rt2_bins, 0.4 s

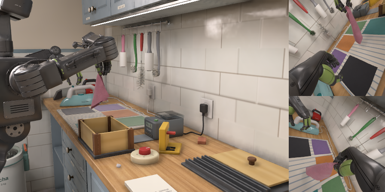R 544 137 266, 12 7 -99, 86 50 14, 0, tips 16 46 121, 21 57 125, 4 57 124, -12 53 122, -28 55 110. L 526 424 190, 4 -3 -100, -71 70 -5, 30, tips 15 -24 124, 21 -69 125, 4 -70 125, -12 -70 122, -28 -72 109. Base. Camera -303 -1184 406, 65 74 -17, 75 -66 -1

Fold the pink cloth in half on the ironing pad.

0 128 128 128 128 128 128 255 128 128 128 128 128 128 128 128 128 128 128 128 128 128 128 128 128 128 128 128 128 174 128 128 128 128 128 128 128 128 128 128 128 128 128 128 128 128 128 128
